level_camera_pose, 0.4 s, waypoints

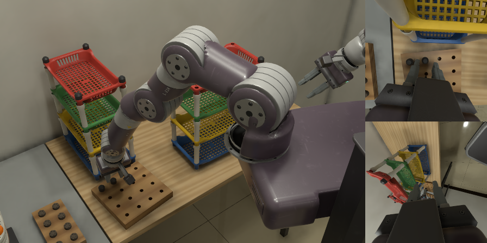R 356 691 972, -55 81 23, 47 53 -71, 35. L -241 964 887, -15 94 31, 89 -1 46, 34. Base. Camera 1037, -1 64 77, 100 2 0
R589673493445581523547553429035 L440741472485594531589499546034 B500500500

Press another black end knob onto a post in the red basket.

L439742472484594531589500546034
